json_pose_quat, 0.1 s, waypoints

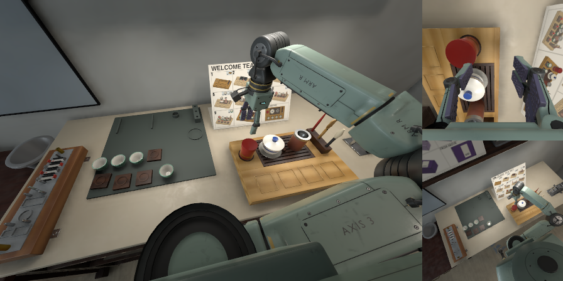R 591 -233 160, 0 -1 -100, 100 -1 0, 68. Base. Head -11 50. Camera 232 -15 529, 63 -12 -77, -19 -98 0
{"arm": {"position": [0.591, -0.233, 0.160], "rotation": [0.003, 0.711, 0.703, -0.004], "gripper": 0.068}, "base": [0.000, 0.000, 0.000], "head": [-0.191, 0.874]}

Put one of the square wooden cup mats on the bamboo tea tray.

{"arm": {"position": [0.601, -0.153, 0.143], "rotation": [0.000, 0.709, 0.706, -0.001]}, "base": [0.000, 0.000, -0.001], "head": [-0.192, 0.869]}
